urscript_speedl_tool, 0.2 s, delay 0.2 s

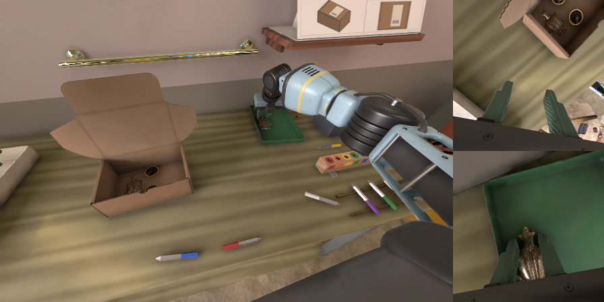R 162 409 614, -2 93 36, 100 -1 7, 28. L -430 219 196, 17 98 5, 74 -9 -67, 45. Base. Head -17 46. Camera 432, 0 72 70, 100 0 0

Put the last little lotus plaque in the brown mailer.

speedl(in_tool([-0.093, 0.003, -0.020, 0.02, -0.39, 0.00]), a=5) # right
rq_move(190) # right
speedl(in_tool([0.000, 0.000, 0.000, 0.00, 0.00, 0.00]), a=5) # left
rq_move(152) # left
set_base([0.000, 0.000, 0.00])
set_head([0.00, 0.00])
